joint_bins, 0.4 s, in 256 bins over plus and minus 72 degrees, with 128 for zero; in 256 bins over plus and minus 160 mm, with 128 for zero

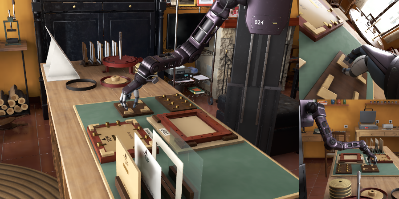R joints -12 29 31 86 12 -57 31, 326 -537 47, 0 0 -100, 58 -82 0, 23, tips 13 22 104, 20 57 106, 5 57 105, -8 34 56, -18 33 50. Torso joints 852. Base. Camera 1566 -136 568, -91 -23 -35, -25 97 2

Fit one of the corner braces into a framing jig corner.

128 128 128 126 128 130 128 73 128 128 128 128 128 128 128 128 128 128 128 128 128 128 128 128 128 128 128
